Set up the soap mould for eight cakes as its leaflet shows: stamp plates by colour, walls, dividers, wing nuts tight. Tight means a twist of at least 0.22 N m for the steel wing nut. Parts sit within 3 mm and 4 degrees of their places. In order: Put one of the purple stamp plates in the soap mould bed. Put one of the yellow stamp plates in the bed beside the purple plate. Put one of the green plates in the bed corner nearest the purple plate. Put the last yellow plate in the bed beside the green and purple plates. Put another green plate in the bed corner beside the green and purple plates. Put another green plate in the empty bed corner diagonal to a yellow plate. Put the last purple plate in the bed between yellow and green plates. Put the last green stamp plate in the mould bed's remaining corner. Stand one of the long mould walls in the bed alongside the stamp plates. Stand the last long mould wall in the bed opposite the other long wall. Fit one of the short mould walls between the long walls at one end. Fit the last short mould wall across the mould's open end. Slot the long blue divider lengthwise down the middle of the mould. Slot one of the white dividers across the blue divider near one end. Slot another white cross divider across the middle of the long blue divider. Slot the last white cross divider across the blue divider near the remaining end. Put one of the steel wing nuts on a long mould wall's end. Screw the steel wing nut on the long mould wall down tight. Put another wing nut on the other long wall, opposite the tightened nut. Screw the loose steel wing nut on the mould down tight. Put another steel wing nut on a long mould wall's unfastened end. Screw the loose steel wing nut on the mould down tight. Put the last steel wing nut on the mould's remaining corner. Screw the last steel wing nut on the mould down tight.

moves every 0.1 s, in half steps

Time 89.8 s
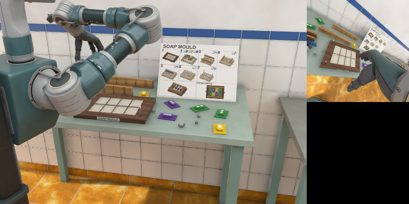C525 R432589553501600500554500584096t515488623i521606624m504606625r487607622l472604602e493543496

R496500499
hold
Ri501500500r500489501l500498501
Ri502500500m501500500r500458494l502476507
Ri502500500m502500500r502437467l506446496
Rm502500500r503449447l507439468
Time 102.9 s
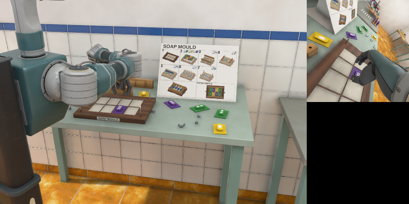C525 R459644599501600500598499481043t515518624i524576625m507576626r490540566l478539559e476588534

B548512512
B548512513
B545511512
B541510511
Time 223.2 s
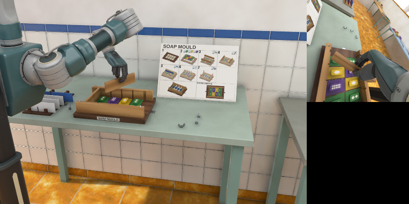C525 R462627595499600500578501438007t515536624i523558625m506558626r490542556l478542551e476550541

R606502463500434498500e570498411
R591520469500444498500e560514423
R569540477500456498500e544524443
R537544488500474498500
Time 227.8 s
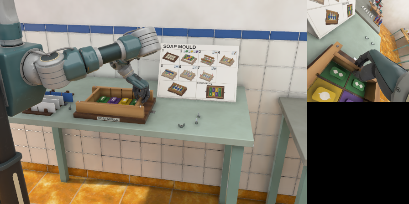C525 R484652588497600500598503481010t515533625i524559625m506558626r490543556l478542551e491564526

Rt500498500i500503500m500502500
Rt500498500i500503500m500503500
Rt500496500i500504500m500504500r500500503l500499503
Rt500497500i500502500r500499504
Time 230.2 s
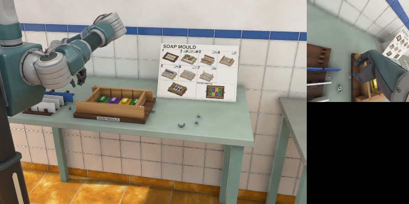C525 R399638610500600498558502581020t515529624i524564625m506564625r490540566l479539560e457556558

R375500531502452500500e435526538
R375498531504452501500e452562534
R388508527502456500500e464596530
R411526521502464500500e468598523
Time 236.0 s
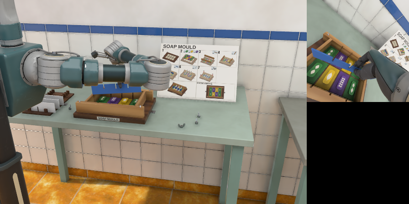C525 R460634593500600499521501598000t515539624i525552626m506555625r490543556l478542551e501587500

R498518500
hold
hold
hold
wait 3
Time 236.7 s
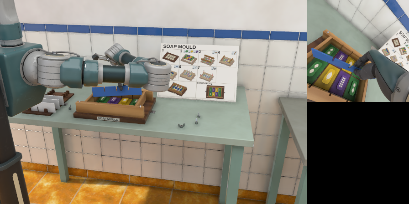C525 R460637593500600499521501598000t515539624i525552626m506555625r490543556l478542551e501588500

R496496501t503512496i498493497m500495498
hold
R498498500
hold
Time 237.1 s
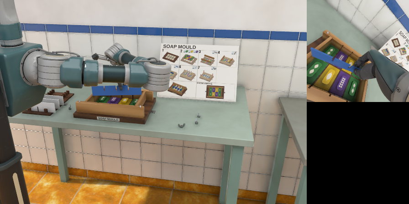C525 R460636593500600499521501598000t515539624i525552626m507555625r490543556l478542551e501588500

hold
R496492499
R496486499502502500500
R494492499506508503500
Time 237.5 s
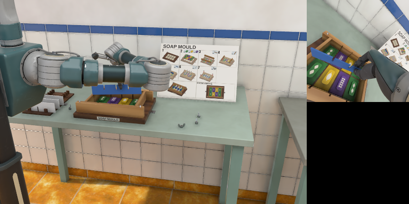C525 R460635593499600500522500597000t515539624i525552626m507555625r490543556l478542551e501587500

R494504499507514505500
R494510499507516507500
R494508499507512505500
hold
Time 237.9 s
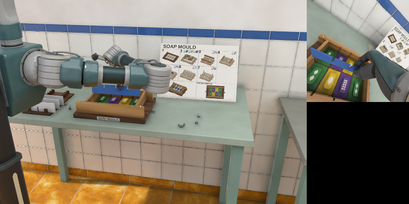C525 R459636593495600505532497595000t515539624i525552626m507555625r490543556l478542551e501589499

R496500499502502500500
hold
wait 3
R496502497
R496506497498500500500
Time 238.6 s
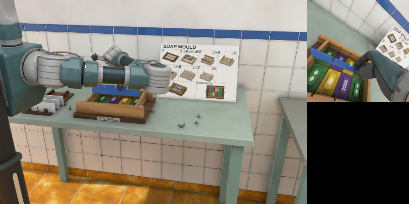C525 R459637593495600505532496595000t515539624i525552626m507555625r490543556l478542551e501590499

R498508500
R498510500
R498510500
R496508497
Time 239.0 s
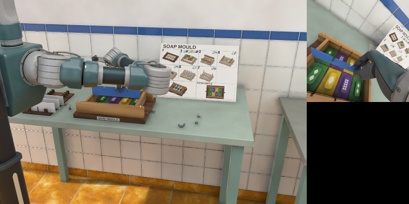C525 R459639593495600504532497595000t515539624i525552626m507555625r490543556l478542551e501590499

R496506499
R498504500
R498502500
hold
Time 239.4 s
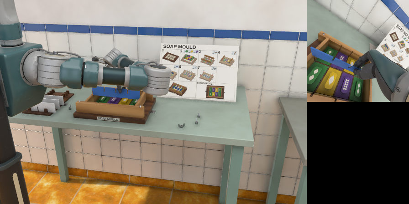C525 R459640593495600505532497595000t515539624i525552626m507555625r490543556l478542551e501591499

hold
hold
R496512499
R496524499498502500500
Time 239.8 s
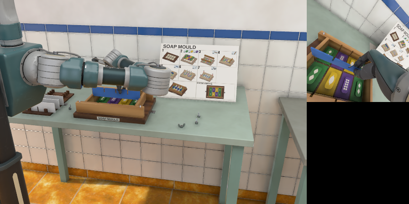C525 R459642593495600504532497595000t515539624i525552626m507555625r490543556l478542551e501591499

R496534501496502499500
R498534502496500497500
R496532499496498497500
R496528499
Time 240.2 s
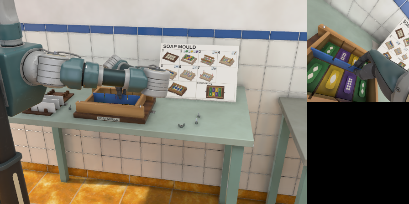C525 R459649593496600502532500595000t515539624i525552626m507555625r490543556l478542551e500594500

R498520500
R498512500
hold
hold
Rt502506498i499497499m500497499
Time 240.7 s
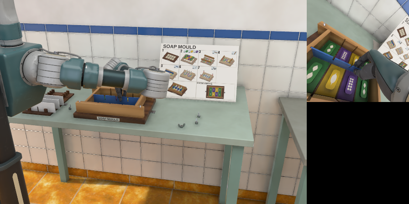C525 R459651593496600502532499595001t515538625i525553626m507555625r490543556l478542551e499595501

Rt500499500i500499500m500499500
Ri500501500m500501500
Rt500499500i500502500m500502500
Rt500499500i500503500m500503500
Rt500498500i500503500m500503500
Rt500495500i500507500m500504500r500500503l500498503
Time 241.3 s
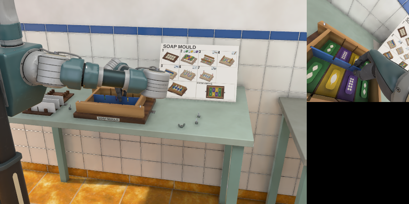C525 R459651593496600502532500595005t515536625i525555626m507558625r490543556l478542551e499595501

Rt500497500i499506500r500499504
Rr500498507l501498506
Rl500500504
R496492499t500496500i500504500m499504500r500500503l500500502
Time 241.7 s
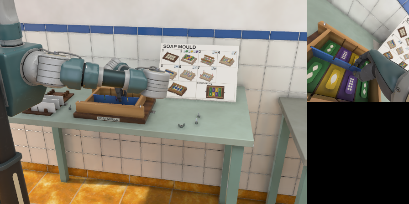C525 R459651593496600502532500595012t515533625i524561626m507560625r490541563l479540556e499595501

R496480499r500500502l500500502
R490456498i500503499r500500502
R478430496m500501500
R446432495r500500502l500500501
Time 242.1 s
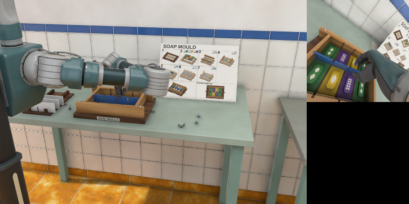C525 R457643593496600502532499595020t515529625i524564625m506564625r490541565l478540558e500592501

R402460491498496500500r500499501e486492560
R372486490496494497500e475504585
R364498491l501500501e463514599
R364500489498496498500l501499501e452514605
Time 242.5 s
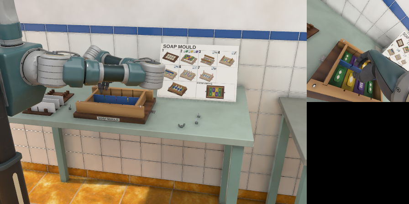C525 R434638592498600501530500595020t515529625i524565625m506564625r490540566l478540559e495593518

R364502487498494500500e439520605
R364500487e427518607
R362500487498496498500e412518609
R362498489498494498500e403492607
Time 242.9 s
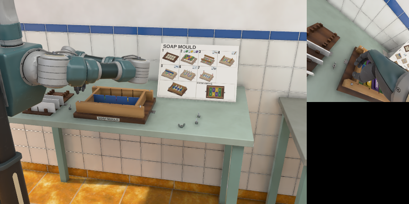C525 R406638589498600500527500596020t515529625i524565625m506564625r490540566l479539560e479596541

R362500487e395456604
R366500487500496498500
R366500487500494498500e380502573
R376508487498494500500e381522553
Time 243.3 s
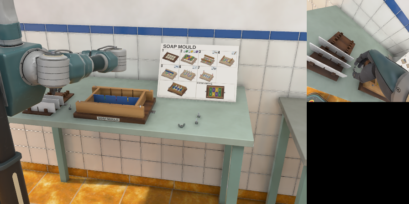C525 R378638587500600500523500597020t515529625i524565625m506564625r490540566l479539560e455592561

R396524488498496500500e399522535
R430534492e434520519
R468534497e469518505
R492526499e498516498
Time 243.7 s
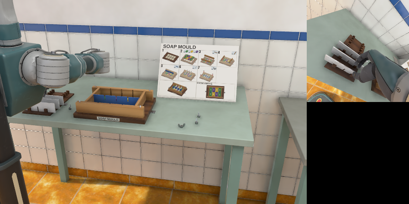C525 R362644586500600499521501598020t515529625i524565625m506564625r490540566l479539560e440596566

R500512498
hold
hold
hold
R500508498
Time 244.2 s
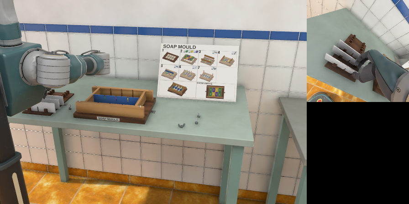C525 R362645586500600499521501598020t515529625i524565625m506564625r490540566l479539560e440597566

R500518498
R500530498e504532490
R500536500e505550485
R500534498500500498500e505548485
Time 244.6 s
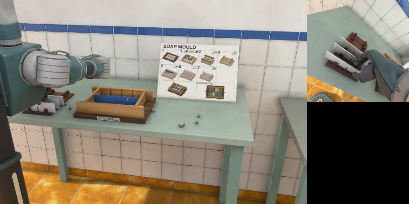C525 R363651586500600499521501598020t515529625i524565625m506564625r490540566l479539560e440603564

R500524498t500504500i500499500m500497500e502532488
Rt500506500i500496500m500495500e501516494
Rt500506500m500495500
R498500498t500506500i500496500m500495500
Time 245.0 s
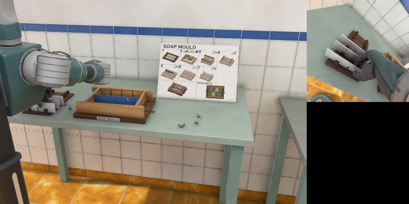C525 R363654586501600499521501598011t515534625i524562625m506560625r490540566l479539560e440607563

Rt500505500i500496500m500495500
Rt500505500i500496501m500495500
Rt500506500i500496500m500495500
Rt500502500i500495500m500499500
